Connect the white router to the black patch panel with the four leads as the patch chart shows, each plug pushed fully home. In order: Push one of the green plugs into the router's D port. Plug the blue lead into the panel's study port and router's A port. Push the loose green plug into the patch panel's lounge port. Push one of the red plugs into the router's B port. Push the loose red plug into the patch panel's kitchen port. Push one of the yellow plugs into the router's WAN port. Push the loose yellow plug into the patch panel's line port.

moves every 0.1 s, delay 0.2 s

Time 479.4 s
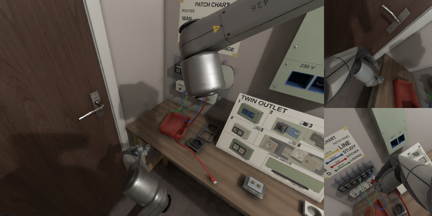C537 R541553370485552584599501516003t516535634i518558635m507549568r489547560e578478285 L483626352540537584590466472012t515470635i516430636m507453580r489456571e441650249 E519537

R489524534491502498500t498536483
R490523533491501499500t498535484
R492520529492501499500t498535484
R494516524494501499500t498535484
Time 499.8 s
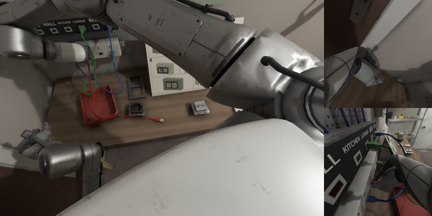C561 R424606377496581558600502504002t516536635i518559637m507548568r489547560e475531334 L397618298462537585579466551012t515470635i516430636m507453580r489456571e449642201 E469560

Rt505540482
Rt504535485i506465482m500500501r500499502
Rt502519493i502486494m499499506r500498505
Rt500501498i499507499m499498509r500497509
Rt499495499i498511499m500500507r500499507
Ri498512498m500500503r500499506
Rt499495500i498510499m500500502
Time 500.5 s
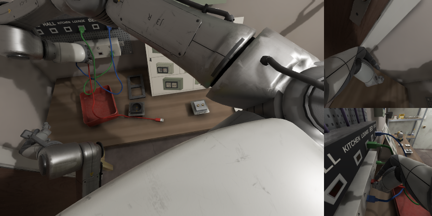C561 R424606377496581558600502504004t516535634i517562636m507547575r489544567e475531334 L397618298462537585579466551012t515470635i516430636m507453580r489456571e449642201 E469560

Rt500498500i499506499m500500502r500499502
Rt500500501m500500502
Rt500501500i500501500m500500502
Ri500500501
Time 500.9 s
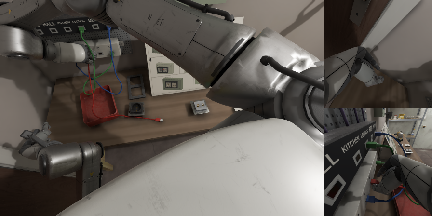C561 R424606377496581558600502504014t515530634i516574634m507547579r489543571e474531334 L397618298462537585579466551012t515470635i516430636m507453580r489456571e449642201 E469560

Ri500499501
R502499500i500497501
R502498499
R501496497i500496500
R499493494
R496489492
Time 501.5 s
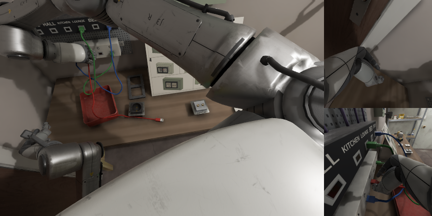C561 R424606376496581558600502504013t515531634i516573636m507547580r489543571e475531334 L397618298462537585579466551012t515470635i516430636m507453580r489456571e449642201 E469560

R492485488i500498500
R487481485
R483478483i500499500
R481476481i500501500
